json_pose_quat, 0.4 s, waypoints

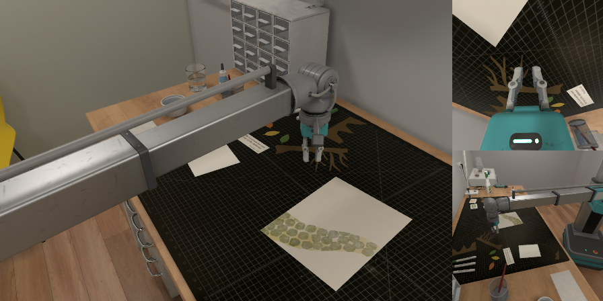R 630 -876 39, -5 1 -100, 10 99 0, 15. Camera -84 -685 589, 81 2 -58, -4 -100 -8
{"arm": {"position": [0.630, -0.876, 0.039], "rotation": [0.026, -0.051, -0.998, -0.002], "gripper": 0.015}}

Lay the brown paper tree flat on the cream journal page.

{"arm": {"position": [0.615, -0.885, 0.039], "rotation": [-0.001, -0.117, -0.993, 0.000]}}
